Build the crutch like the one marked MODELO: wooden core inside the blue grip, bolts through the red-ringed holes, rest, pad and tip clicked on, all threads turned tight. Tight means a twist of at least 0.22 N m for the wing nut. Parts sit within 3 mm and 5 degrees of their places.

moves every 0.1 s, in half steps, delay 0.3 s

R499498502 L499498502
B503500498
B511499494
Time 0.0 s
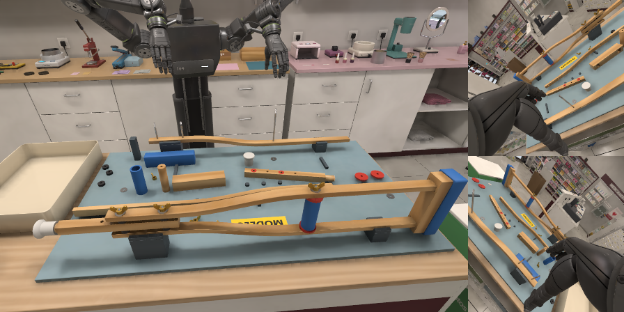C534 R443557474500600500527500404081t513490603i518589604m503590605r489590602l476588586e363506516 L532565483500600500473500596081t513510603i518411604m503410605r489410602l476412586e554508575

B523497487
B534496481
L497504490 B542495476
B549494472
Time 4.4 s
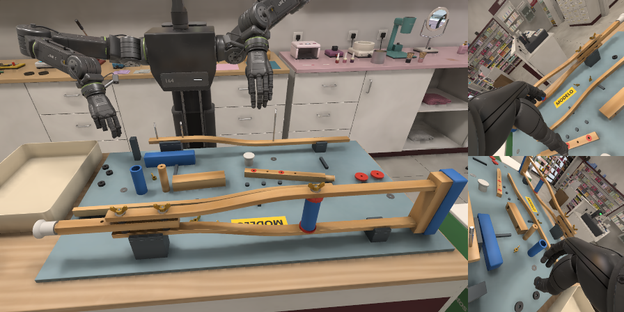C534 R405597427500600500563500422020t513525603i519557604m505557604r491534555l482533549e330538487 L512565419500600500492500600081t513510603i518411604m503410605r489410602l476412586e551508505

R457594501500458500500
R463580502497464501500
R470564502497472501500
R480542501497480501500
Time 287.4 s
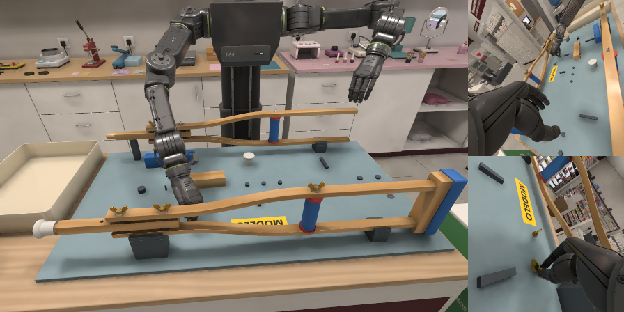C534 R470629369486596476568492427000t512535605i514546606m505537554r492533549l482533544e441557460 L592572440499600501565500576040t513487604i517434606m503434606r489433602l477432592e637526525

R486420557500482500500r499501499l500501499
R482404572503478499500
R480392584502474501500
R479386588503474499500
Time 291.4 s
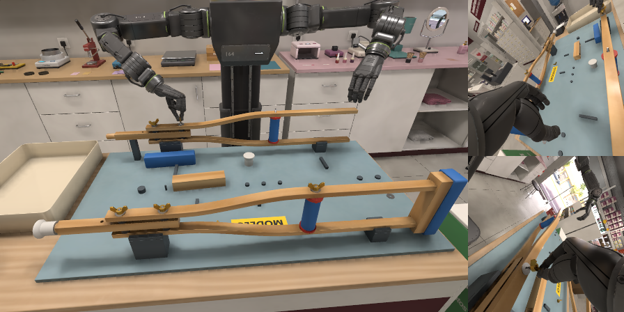C534 R453593449514595471599489510000t513534605i515545606m505537553r492536547l482535543e382534514 L592572440499600501565500576040t513487604i517434606m503434606r489433602l477432592e637525524

R499510504
R499510502
R499508502
hold
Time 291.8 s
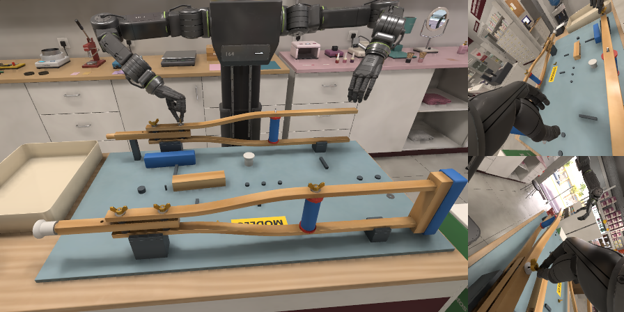C534 R453594449514595471599489510000t514534605i515545606m505537553r492536547l482535543e382534514 L592572440499600501565500576040t513487604i517434606m503434606r489433602l477432592e637525524

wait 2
Rt501506498i500494498
Rt501500500i500499500
Rt500499500i500501500
Rt500498500i500502500
Rt500498500i500502500
Rt500497500i500503500
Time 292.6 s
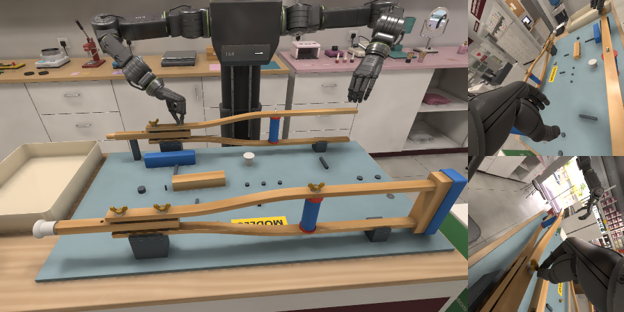C534 R453596449514595471599489510000t513534605i514546606m505537553r492536547l482535543e382534513 L592572440499600501565500576040t513487604i517434606m503434606r489433602l477432592e637525524

Rt500493500i499507500m500499503r500498502l500499503
Rt500492499i499508499m500499505r500499502
Rt500494499i499505499m500500503r500498505l500498505
Rm500500506r500500504l500499503
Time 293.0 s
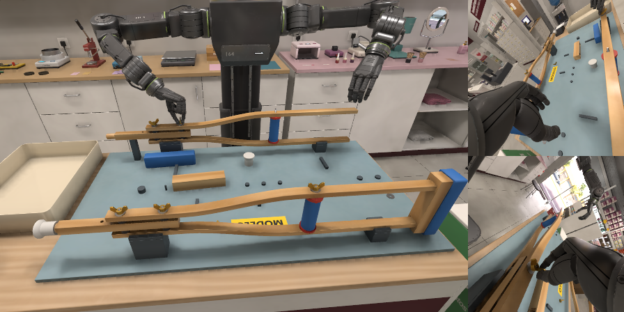C534 R453596449514595471599489510000t513531605i514548606m505537553r492536547l482535543e382534513 L592572440499600501565500576040t513487604i517434606m503434606r489433602l477432592e637525524

Rr500499503l500500503
Rr500500502l501500501
R501494503l501500501
R501486503r500500502l501500501
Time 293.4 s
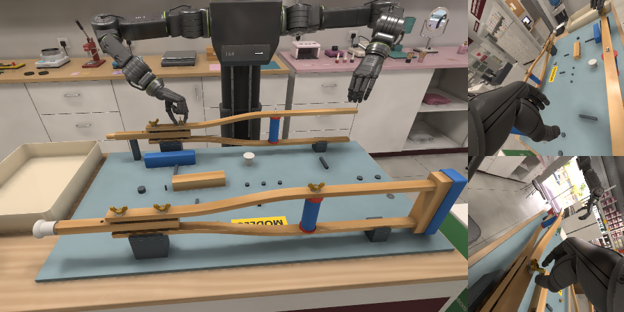C534 R453596449514595471599489510009t513524604i513555605m506537558r492534552l481533547e382534513 L592572440499600501565500576040t513487604i517434606m503434606r489433602l477432592e637525524

R499476502m500500501l500500501
R499466502l500500501
R499466502r500500501
R501476503
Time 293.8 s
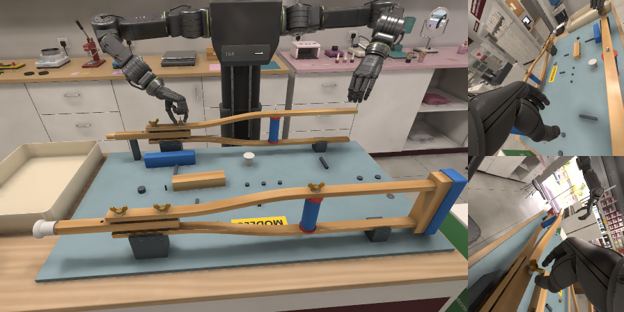C534 R453595449514595471599489510010t513524604i513555605m506536562r492534554l482533549e382534514 L592572440499600501565500576040t513487604i517434606m503434606r489433602l477432592e637525524

hold
hold
hold
hold
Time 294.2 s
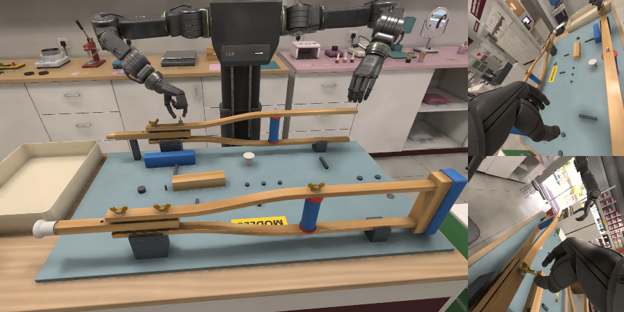C534 R453590449514595471599489510010t513524604i513555605m506536562r492534555l482533550e382533515 L592572440499600501565500576040t513487604i517434606m503434606r489433602l477432592e637525524

Lt500502501i500496501m501504498r500501499
Lt500509501i498489501m501517489r500512495l501505500
Lt500517500i496482499m501524476r501528480l503522494
Lt500519498i496482497m501523465r502530464l506534476
Lt500515498i497488497m501512470r504519463l504527464
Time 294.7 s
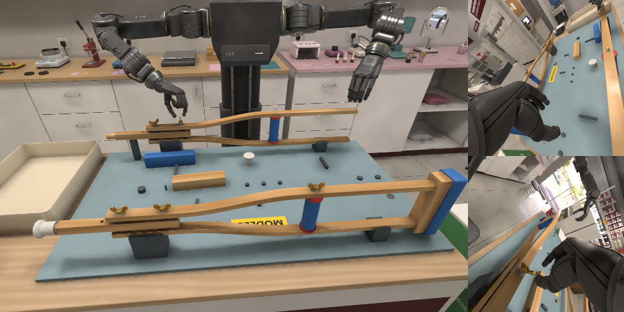C534 R453590449514595471599489510010t513524604i513555605m506536562r492534555l482533550e382533515 L592572440499600501565500576042t512489605i517432606m503437604r489435602l477432592e637525524

Lm501504485l503512468
Lm501502494r500500489
Li500499500m500500497r500499495l501500495
Lm500500497l500499497
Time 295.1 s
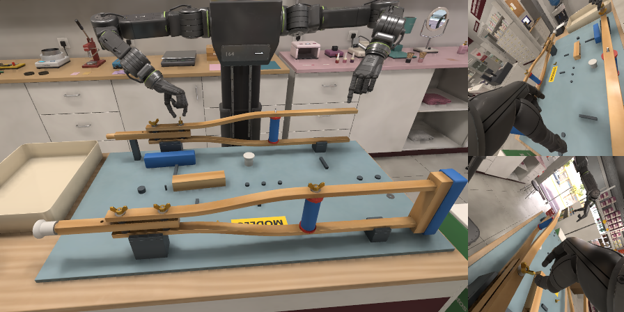C534 R453590449514595471599489510010t513524604i513555605m506536562r492534555l482533550e382533515 L592572440499600501565500576059t512509603i513412604m505463567r492467563l482468562e637525524

Ll501500498
L502502501t500497501i500508502l500500498
L507514492500492500500t500492501i500514495l500500499
L514530480500484500500t500490498i500516490
L522550463500474500500t500489493i500512487
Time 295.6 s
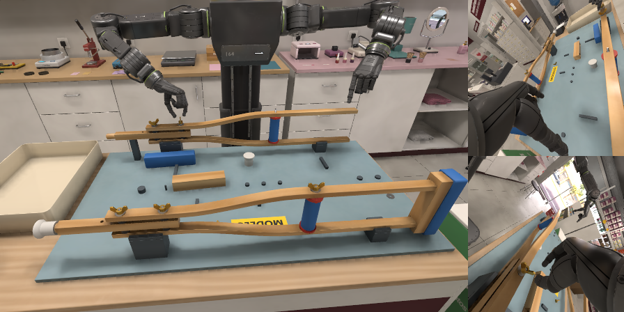C534 R453590449514595471599489510010t513524604i513555605m506536562r492534555l482533550e382533515 L592572440499600501565500576061t512511603i513411604m505463563r492466556l482467551e637525524

L530566451498466499500t500488487i500509491
L536580441499458497500t501489488i501509496
L540586438499454497500t501488493i501503499
L539588433498454499500t500493498
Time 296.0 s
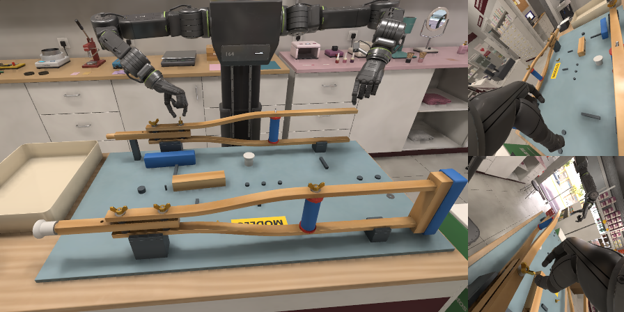C534 R453590449514595471599489510010t513524604i513555605m506536562r492534555l482533550e382533515 L594576436499600501559500581040t512500602i513430595m505464563r492466556l482467550e637525522

L539590433498454499500t500493499i501510498m500500499r500500499l500500499e475506429
L542590432498452499500t500501499i500502500m500499500l501500500e471510428
L542590432498452499500t500497499i500504499m500500499l501500500e469528427
Re503502499 L541592434498452499500t501485495i502512495m500500498r499500498l500499499e465544428
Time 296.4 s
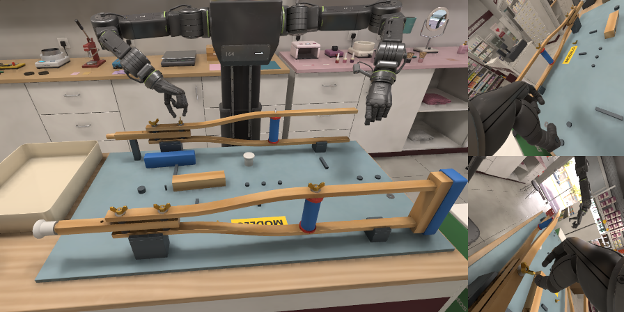C534 R453590449514595471599489510010t513524604i513555605m506536562r492534555l482533550e382533515 L600590426500600501537499593024t513486591i514436591m505464563r492466556l482467550e635527514

L541590434498452499500t500499500i499498501m500500501r499500500l499500500
L542592432499452497500t500503501i499495502m500500501
L542590432499454497500l500500501
L538584435499456497500t500503501
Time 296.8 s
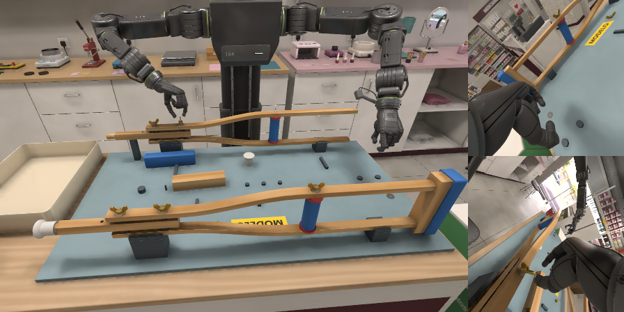C534 R453590449514595471599489510010t513524604i513555605m506536562r492534555l482533550e382533515 L607606414499600501511499599014t513480590i515444590m505463561r492466555l483467550e629530502

L534576442498460499500i500499500
L527562455496466499500
L521546467496474499500
L513526481
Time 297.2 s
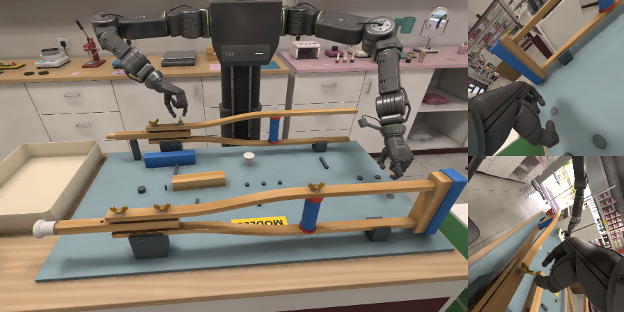C534 R453590449514595471599489510010t513524604i513555605m506536562r492534555l482533550e382533515 L613621402499600501484498599019t513483590i514439592m505463562r491466555l482467550e620540490

L507510492499492497500
L503502499
hold
hold
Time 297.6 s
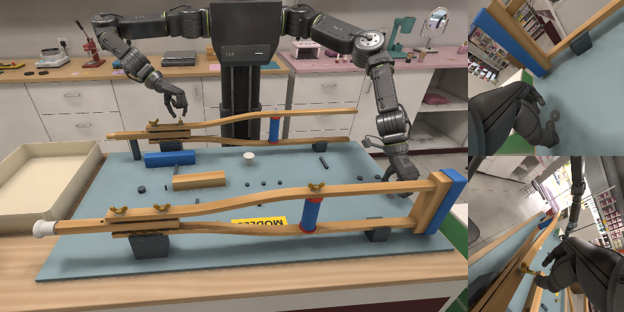C534 R453590449514595471599489510010t513524604i513555605m506536562r492534555l482533550e382533515 L617631396499600500468499595019t513483591i514439592m505463562r491466555l482467550e612548483

hold
L496506505
L493514508
L493522508
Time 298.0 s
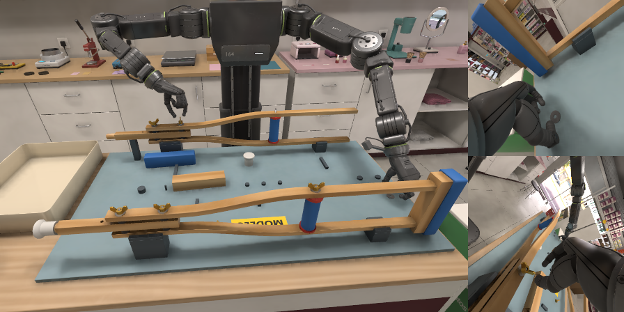C534 R453590449514595471599489510010t513524604i513555605m506536562r492534555l482533550e382533515 L618631395500600500467500594019t513483591i514439592m505463562r491466555l482467550e611549482

L495522507
hold
L499506504
hold
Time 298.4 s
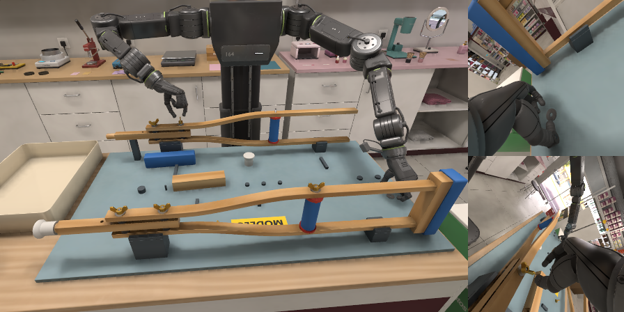C534 R453590449514595471599489510010t513524604i513555605m506536562r492534555l482533550e382533515 L617634396500600500467500594019t513483591i514439592m505463562r491466555l482467550e610550482

Lt500497500i500503500
Lt501495500i501505500
hold
Li501505500
Lt500498500i500505500
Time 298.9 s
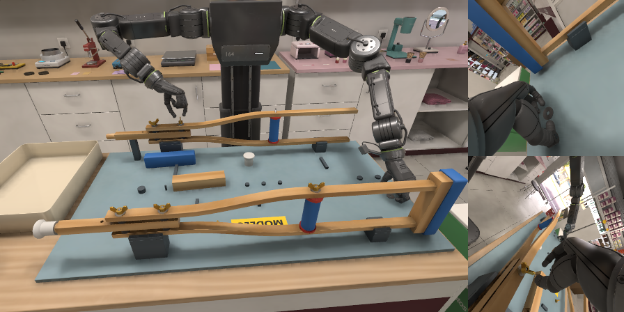C534 R453590449514595471599489510010t513524604i513555605m506536562r492534555l482533550e382533515 L617635396500600500467500594017t514482591i514440591m505463562r491466555l482467550e609551482

Li500505500
Lt500498500i500505500
Lt500497500i500505500
Lt500500499i500501500
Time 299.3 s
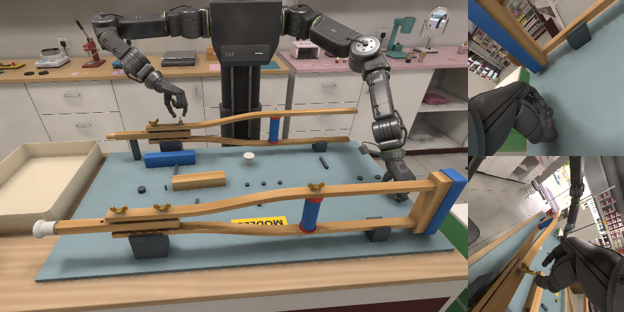C534 R453590449514595471599489510010t513524604i513555605m506536562r492534555l482533550e382533515 L617635396500600500467500594010t514477591i515446591m505463562r491466555l482467550e609551482

Lt500498498i500503498m500500499l500500499
Lt501496498i501504498m500500497r500500497l501500498
hold
Li501505498m500500497l501500498
